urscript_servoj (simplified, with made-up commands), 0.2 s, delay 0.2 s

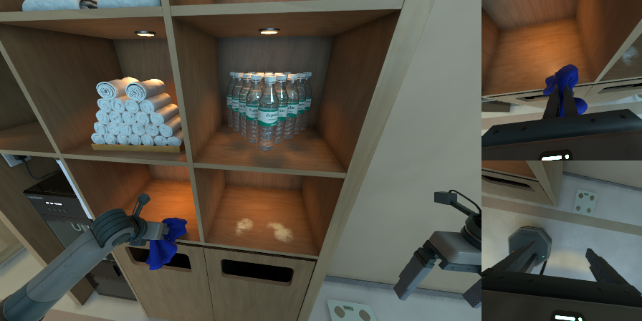R joints -21 114 20 138 -77 72 -125, 382 -384 1074, 0 0 -100, 0 -100 0, 128. L joints 19 47 -17 133 34 -92 39, 576 342 956, 63 0 -78, -1 -100 -1, 9. Torso joints 756. Base. Head 6 29. Camera 144 9 1508, 87 9 -48, 10 -99 0
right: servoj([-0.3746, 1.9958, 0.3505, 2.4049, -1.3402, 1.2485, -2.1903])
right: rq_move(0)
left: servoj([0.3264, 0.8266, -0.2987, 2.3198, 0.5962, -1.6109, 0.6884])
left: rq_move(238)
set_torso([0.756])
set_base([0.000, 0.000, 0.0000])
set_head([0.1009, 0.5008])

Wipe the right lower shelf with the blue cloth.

left: servoj([0.4426, 0.6446, -0.5041, 2.4242, 0.5141, -1.7830, 0.7168])
left: rq_move(247)
